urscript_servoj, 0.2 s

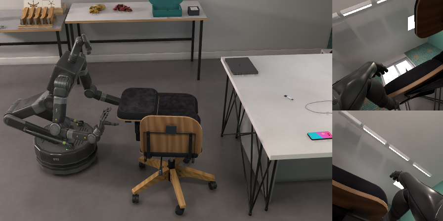R joints 18 27 22 94 7 56 39, 543 -427 750, 93 23 30, -29 -8 95, 96, tips 15 -25 116, 21 118 117, 4 119 118, -12 119 114, -27 114 95. L joints 33 6 -3 65 -4 51 12, 670 209 528, 98 -17 -8, -8 2 -100, 86, tips 15 4 124, 21 -97 126, 4 -98 125, -13 -98 122, -28 -98 106. Torso joints 38. Base. Camera 1054 -2649 2197, -6 85 -53, 100 7 1
servoj([0.3110, 0.4649, 0.3766, 1.6333, 0.1158, 0.9706, 0.6770]) # right
rq_move(0) # right
set_thumb([0.015, -0.025, 0.116]) # right
set_index([0.021, 0.118, 0.117]) # right
set_middle([0.004, 0.119, 0.118]) # right
set_ring([-0.012, 0.119, 0.114]) # right
set_little([-0.027, 0.114, 0.095]) # right
servoj([0.5710, 0.1091, -0.0518, 1.1416, -0.0671, 0.8933, 0.2102]) # left
rq_move(27) # left
set_thumb([0.015, 0.004, 0.124]) # left
set_index([0.021, -0.097, 0.126]) # left
set_middle([0.004, -0.098, 0.125]) # left
set_ring([-0.013, -0.098, 0.122]) # left
set_little([-0.028, -0.098, 0.106]) # left
set_torso([0.038])
set_base([0.000, 0.000, 0.0000])

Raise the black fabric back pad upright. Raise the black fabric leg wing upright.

servoj([0.4299, 0.4759, 0.3121, 1.5364, 0.0972, 0.9665, 0.6638]) # right
set_thumb([0.015, -0.020, 0.118]) # right
set_index([0.021, 0.113, 0.121]) # right
set_middle([0.004, 0.114, 0.122]) # right
set_ring([-0.012, 0.116, 0.116]) # right
set_little([-0.028, 0.109, 0.099]) # right
servoj([0.7042, 0.1047, -0.0614, 0.9745, -0.0691, 0.9293, 0.2148]) # left
rq_move(53) # left
set_thumb([0.015, -0.002, 0.124]) # left
set_index([0.021, -0.093, 0.125]) # left
set_middle([0.004, -0.093, 0.125]) # left
set_ring([-0.013, -0.093, 0.122]) # left
set_little([-0.028, -0.094, 0.107]) # left
set_base([0.000, 0.000, 0.0001])
